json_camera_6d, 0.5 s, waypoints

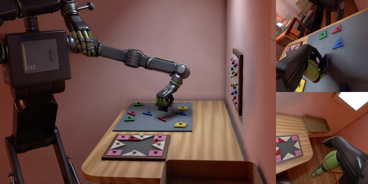R -205 -157 1225, 5 97 23, 56 16 -81, 96, tips 15 -12 123, 21 106 124, 4 106 125, -13 107 122, -28 104 102. L 138 92 1686, 5 97 23, 95 -12 29, 2, tips 18 -34 106, 19 -57 108, 7 -43 67, -10 -40 59, -21 -40 53. Base. Camera 1311, -6 -97 -23
{"right": {"position": [-0.205, -0.157, 1.225], "rotation": [0.826, -0.171, 0.537, 0.561, 0.158, -0.813], "gripper": 0.096, "thumb": [0.015, -0.012, 0.123], "index": [0.021, 0.106, 0.124], "middle": [0.004, 0.106, 0.125], "ring": [-0.013, 0.107, 0.122], "little": [-0.028, 0.104, 0.102]}, "left": {"position": [0.138, 0.092, 1.686], "rotation": [-0.304, -0.206, 0.930, 0.951, -0.118, 0.285], "gripper": 0.002, "thumb": [0.018, -0.034, 0.106], "index": [0.019, -0.057, 0.108], "middle": [0.007, -0.043, 0.067], "ring": [-0.010, -0.040, 0.059], "little": [-0.021, -0.040, 0.053]}, "base": [0.000, 0.000, 0.000]}

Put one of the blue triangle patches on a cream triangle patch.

{"right": {"position": [-0.205, -0.157, 1.225], "rotation": [0.826, -0.172, 0.536, 0.561, 0.157, -0.813], "gripper": 0.096, "thumb": [0.015, -0.012, 0.123], "index": [0.021, 0.106, 0.124], "middle": [0.004, 0.106, 0.125], "ring": [-0.013, 0.107, 0.122], "little": [-0.028, 0.104, 0.102]}, "left": {"position": [0.112, 0.116, 1.572], "rotation": [-0.615, -0.147, 0.774, 0.786, -0.184, 0.590], "gripper": 0.000, "thumb": [0.018, -0.036, 0.105], "index": [0.020, -0.052, 0.106], "middle": [0.007, -0.044, 0.063], "ring": [-0.010, -0.041, 0.057], "little": [-0.021, -0.041, 0.052]}, "base": [0.000, 0.000, 0.000]}
